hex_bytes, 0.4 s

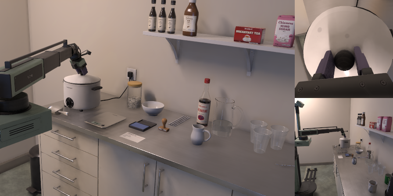R -413 495 2087, 28 88 37, 80 0 -60, 44. Base. Camera 737, 2 30 95, 100 -5 0

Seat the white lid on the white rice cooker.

8057FB80E800800800270800800800
